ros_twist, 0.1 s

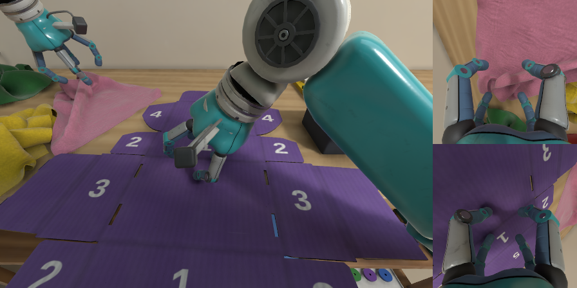R 380 35 28, 25 46 -85, 91 19 37, 59, tips 0 -36 123, 36 0 123, 0 36 123, -37 0 123. L 611 332 89, 40 -6 -91, -73 -62 -28, 74, tips 0 44 123, 43 0 123, 0 -43 123, -43 0 123. Base. Head 0 40. Camera 161 0 233, 76 0 -65, 0 -100 0

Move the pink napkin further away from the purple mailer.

right_twist: {linear: {x: -0.005, y: -0.008, z: -0.014}, angular: {x: 0.00, y: 0.00, z: 0.00}}
right_gripper: {position: 0.060}
right_thumb: {thumb_x: 0.000, thumb_y: 0.000, thumb_z: 0.000}
right_index: {index_x: 0.000, index_y: 0.000, index_z: 0.000}
right_middle: {middle_x: 0.000, middle_y: 0.000, middle_z: 0.000}
right_ring: {ring_x: 0.000, ring_y: 0.000, ring_z: 0.000}
left_twist: {linear: {x: 0.030, y: 0.066, z: -0.078}, angular: {x: 0.07, y: 0.50, z: 0.20}}
left_gripper: {position: 0.052}
left_thumb: {thumb_x: 0.000, thumb_y: -0.126, thumb_z: -0.030}
left_index: {index_x: -0.171, index_y: 0.000, index_z: -0.040}
left_middle: {middle_x: 0.000, middle_y: 0.171, middle_z: -0.039}
left_ring: {ring_x: 0.171, ring_y: 0.000, ring_z: -0.039}
cmd_vel: {linear: {x: 0.000, y: 0.000}, angular: {z: 0.00}}
head: {pan: 0.00, tilt: 0.00}
